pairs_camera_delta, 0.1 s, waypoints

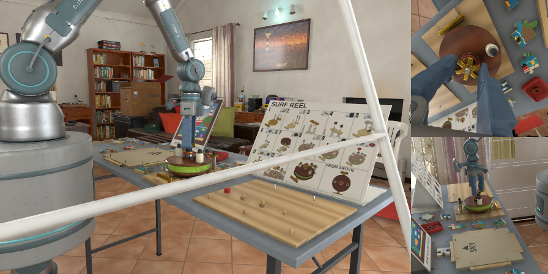R -54 23 1038, -2 99 17, 13 -17 98, 45. Base. Camera 1111, 1 -99 -16

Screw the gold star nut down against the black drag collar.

position x=+15 y=+2 z=-8 rotation rx=-1.5 ry=+43.6 rz=+7.0 grip=-9 | base forward=+0 left=+1 turn_left=+0.0
